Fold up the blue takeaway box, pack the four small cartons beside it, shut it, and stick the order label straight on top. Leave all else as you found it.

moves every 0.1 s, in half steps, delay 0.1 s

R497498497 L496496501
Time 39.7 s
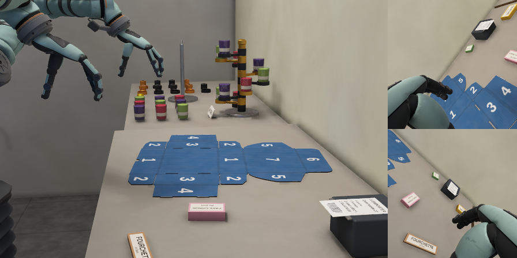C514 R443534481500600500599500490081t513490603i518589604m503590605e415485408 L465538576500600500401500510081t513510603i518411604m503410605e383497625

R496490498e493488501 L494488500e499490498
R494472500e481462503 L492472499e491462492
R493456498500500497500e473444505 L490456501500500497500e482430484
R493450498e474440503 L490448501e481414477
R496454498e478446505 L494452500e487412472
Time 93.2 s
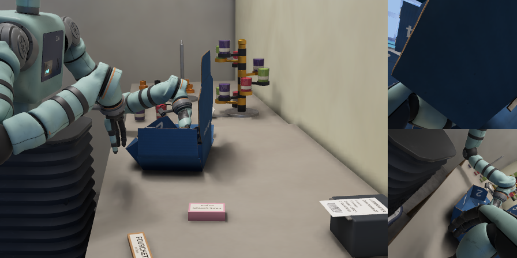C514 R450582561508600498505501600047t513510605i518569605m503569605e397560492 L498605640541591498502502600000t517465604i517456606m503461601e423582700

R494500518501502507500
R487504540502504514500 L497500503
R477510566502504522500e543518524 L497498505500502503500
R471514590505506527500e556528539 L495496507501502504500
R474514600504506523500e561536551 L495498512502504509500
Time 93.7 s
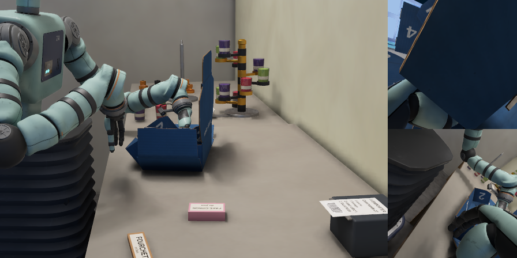C514 R447583569498600499507501600047t513510605i518569605m503569605e403562495 L498605641540591498502501600000t517465604i517456606m502461601e423582701

R481514602502506514500e561542564 L494498518502506514500
R491512607503504503500e557546575 L494498521500506516500t503469482m502507496
R500512609502502493500e552544587 L494500524500506516500
R505514608499502490500e544542593 L495500525503508516500
R508516609500504487500e535538598 L498500525503508516500
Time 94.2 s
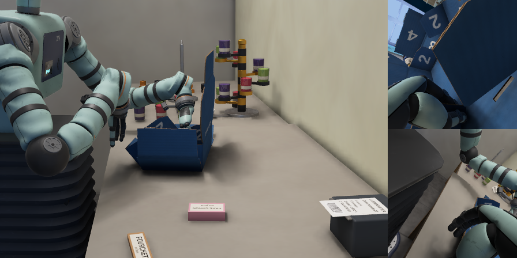C514 R443588597488599500511501599047t513510605i518569605m503569605e419573513 L496604645530595497507501600000t517466604i517456605m503459602e427578704

R513518606500504487500e528534599 L501500526503506516500
R515520599500502487500e520528593 L501500523502506514500m501510495
R513516578501502489500e511518572 L502500514501504510500
R510510552501502492500e504512549 L501500510t506467481
R505504525 L500500506501500504500
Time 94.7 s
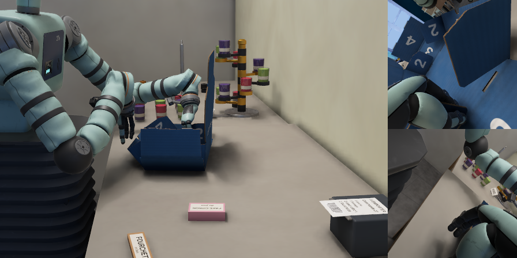C514 R447594625498600499514501599047t513510605i518569605m503569605e427580538 L496604651518598497514500599000t516467604i517457605m504458602e431573707

hold
hold
hold
R503498500 L498504501500498500500
R506498500500498497500 L498506501502498499500
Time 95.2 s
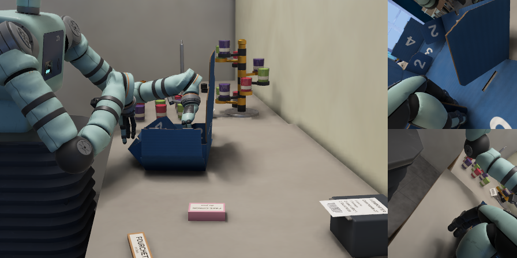C514 R448595626500600499514501599047t513510605i518569605m503569605e427581541 L496604651517599497514500599000t516467604i517457605m505458602e432573707

R509498498502496496500 L498508504500498497500t507467480i499522487m500511493
R513500497502496496500 L498512504500496497500
R516498497499496496500 L500512503500496497500
R519494497499496496500 L500510503
R526490497 L500512503500498500500t508467480i499521488
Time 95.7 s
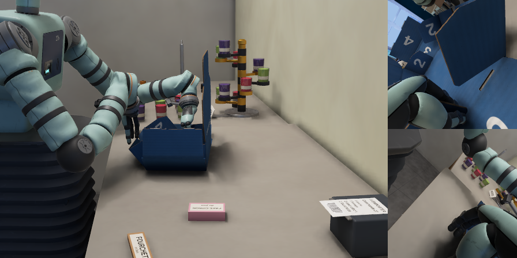C514 R451594626503600500510500599047t513510605i518569605m503569605e428580540 L496605651520598498513500599000t516467604i517458605m503458602e430574707

R531488497500500497500
R533490496499500496500
R535492495
R531492497 L498512504500498497500t502466480m501507498
R524494498500502497500 L497512503499498490500
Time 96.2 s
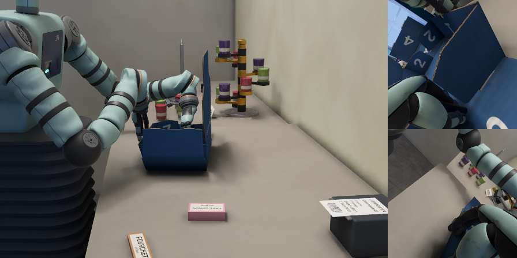C514 R460592625506600500509500600047t513510605i518569605m504570605e432577540 L496605651521598498512500599000t516467604i517458605m503458602e430574707

R517498499 L497514503497498481500
R507498499m499499500e498502504 L495514504495498473500e451534489
Re497504505 L495516504497498469500
R499498498 L497516503497498469500
R491496495m499499500 L497516503498498476500
